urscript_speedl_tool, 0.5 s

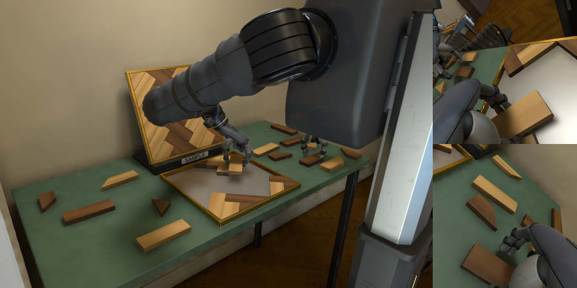R 370 498 1089, 0 100 0, -63 0 78, 51, tips 15 14 125, 24 80 126, 6 80 126, -10 40 66, -21 39 59. L 71 486 983, 0 100 0, -100 0 9, 39, tips 14 -20 124, 24 -74 125, 6 -74 125, -10 -43 55, -22 -42 51. Base. Camera 1339, 0 39 92, 100 -1 0

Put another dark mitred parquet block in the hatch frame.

speedl(in_tool([-0.007, 0.000, 0.005, 0.00, 0.00, 0.02]), a=5) # right
rq_move(120) # right
set_thumb([0.000, 0.000, 0.000]) # right
set_index([0.000, 0.000, 0.000]) # right
set_middle([0.000, 0.000, 0.000]) # right
set_ring([0.000, 0.000, 0.000]) # right
set_little([0.000, 0.000, 0.000]) # right
speedl(in_tool([-0.004, -0.008, 0.007, -0.01, 0.00, 0.06]), a=5) # left
rq_move(191) # left
set_thumb([0.000, 0.000, 0.000]) # left
set_index([0.000, 0.000, 0.000]) # left
set_middle([0.000, 0.000, 0.000]) # left
set_ring([0.000, 0.000, 0.000]) # left
set_little([0.000, 0.000, 0.000]) # left
set_base([0.000, 0.000, 0.000])
